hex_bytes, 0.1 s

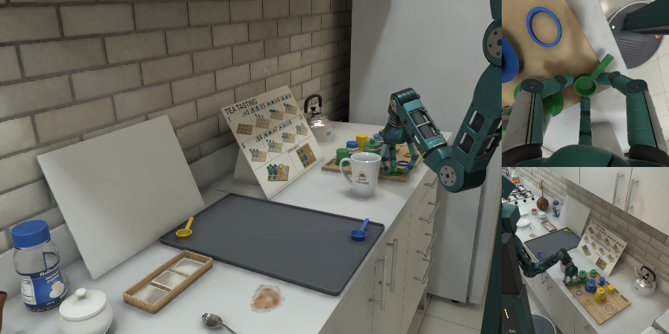R 438 502 1334, 3 100 3, -8 3 -100, 45, tips 0 -30 152, 27 15 153, -27 15 153. Base. Camera 539, -2 34 94, 100 5 0

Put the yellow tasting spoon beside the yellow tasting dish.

8037FD79A800800800B1D800800800800800800800800800800800800
